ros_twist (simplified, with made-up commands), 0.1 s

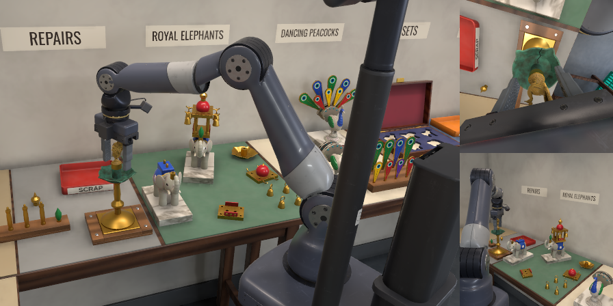R 563 227 206, 0 1 -100, -98 -17 0, 64. Base. Camera -399 838 807, 61 -66 -45, -70 -71 8

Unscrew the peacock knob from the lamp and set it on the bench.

twist: {linear: {x: -0.004, y: 0.000, z: -0.001}, angular: {x: 0.01, y: 0.08, z: -2.29}}
gripper: {position: 0.064}
cmd_vel: {linear: {x: 0.000, y: 0.000}, angular: {z: 0.00}}
